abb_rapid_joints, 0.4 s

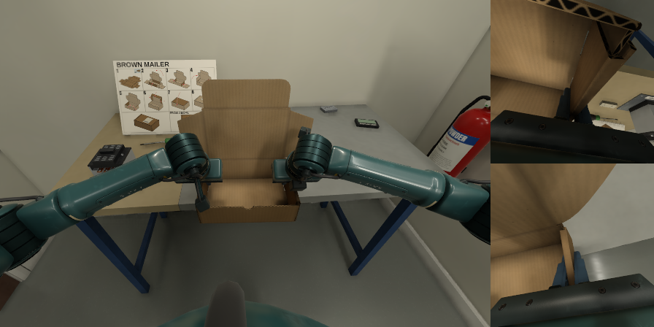R joints 63 41 -72 112 -138 85 -112, 513 -152 936, 52 -1 -86, -3 -100 0, 9. L joints 61 27 -69 105 -142 91 -115, 523 78 939, 51 -2 -86, 3 100 0, 9. Torso joints 417. Base. Head -4 41. Camera 113 -6 1353, 75 -5 -66, -7 -100 0
T_ROB_R: MoveAbsJ [62.6,40.8,-72.0,112.5,-138.1,85.3,-111.5], vmax, fine, tool0;
T_ROB_R: g_MoveTo 8.7;
T_ROB_L: MoveAbsJ [61.0,26.9,-68.8,104.9,-141.7,90.6,-114.5], vmax, fine, tool0;
T_ROB_L: g_MoveTo 8.6;
Set_torso [417.0];
Set_base [0.0,0.0,0.0];
Set_head [-4.0,40.9];

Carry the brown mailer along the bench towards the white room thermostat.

T_ROB_R: MoveAbsJ [67.1,42.0,-68.4,116.3,-132.0,92.2,-109.6], vmax, fine, tool0;
T_ROB_R: g_MoveTo 0.2;
T_ROB_L: MoveAbsJ [65.1,25.4,-65.0,105.8,-137.5,95.2,-117.8], vmax, fine, tool0;
T_ROB_L: g_MoveTo 0.2;
Set_base [0.0,-0.1,0.0];
